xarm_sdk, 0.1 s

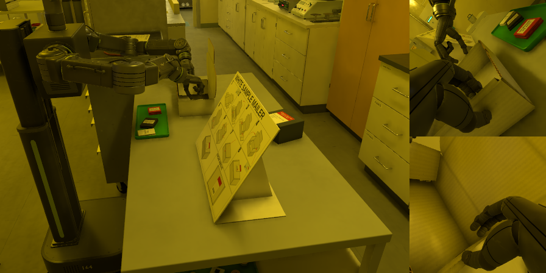R 554 -61 90, 19 8 -98, 89 41 20, 28, tips 12 19 104, 20 60 105, 5 59 105, -8 34 56, -18 33 50. L 538 149 64, 8 -31 -95, 5 95 -31, 17, tips 12 -24 103, 19 -54 105, 5 -54 104, -8 -33 50, -17 -34 45. Base. Camera 404 -1365 621, 12 86 -49, 99 -15 -2
right.set_servo_cartesian([554.4, -60.6, 89.8, 168.3, 0.3, 115.0])
right.set_gripper_position(300)
right.move_thumb(11.9, 18.6, 104.5)
right.move_index(20.0, 59.9, 105.0)
right.move_middle(5.4, 59.3, 105.1)
right.move_ring(-8.1, 33.9, 55.7)
right.move_little(-18.1, 32.7, 49.9)
left.set_servo_cartesian([538.2, 148.8, 64.0, -162.1, 5.2, 178.5])
left.set_gripper_position(182)
left.move_thumb(12.4, -24.4, 103.5)
left.move_index(19.2, -54.4, 104.7)
left.move_middle(5.1, -54.0, 104.5)
left.move_ring(-7.9, -33.5, 50.2)
left.move_little(-17.5, -34.0, 44.7)
base.move(0.0, 0.0, 0.0)

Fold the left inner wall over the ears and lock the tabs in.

right.set_servo_cartesian([555.3, -61.4, 80.7, 168.1, 0.2, 114.9])
right.set_gripper_position(389)
right.move_thumb(14.0, 10.6, 105.7)
right.move_index(20.0, 60.0, 105.0)
right.move_middle(5.4, 59.5, 105.1)
right.move_ring(-8.2, 34.3, 55.4)
right.move_little(-17.6, 32.8, 49.1)
left.set_servo_cartesian([539.5, 151.9, 62.3, -161.4, 5.1, 178.6])
left.set_gripper_position(6)
left.move_thumb(13.4, -33.4, 101.5)
left.move_index(18.8, -51.2, 104.1)
left.move_middle(5.2, -50.0, 103.5)
left.move_ring(-8.0, -33.5, 49.4)
left.move_little(-17.5, -33.5, 43.7)
